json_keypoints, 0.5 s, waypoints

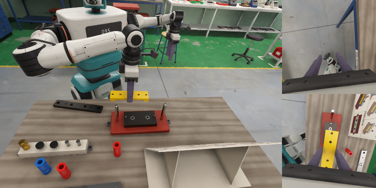R 451 -83 209, -1 -1 -100, 79 -61 -1, 50. L 270 420 177, 0 0 -100, 81 -59 0, 60. Base. Camera 826 -398 643, -53 54 -66, 67 74 7
{"right": {"points": [452.8, -82.4, 328.7, 423.9, -62.0, 208.8, 479.0, -104.6, 208.5]}, "left": {"points": [270.0, 420.0, 296.8, 302.5, 396.4, 176.8, 237.9, 443.7, 176.7]}, "base": [0.0, 0.0, 0.000]}

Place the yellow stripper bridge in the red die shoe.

{"right": {"points": [483.3, -35.3, 238.3, 458.9, -18.1, 118.4, 507.0, -52.9, 118.3]}, "left": {"points": [269.5, 420.3, 296.6, 302.1, 396.4, 176.7, 237.4, 443.7, 176.6]}, "base": [-0.2, -0.1, 0.000]}
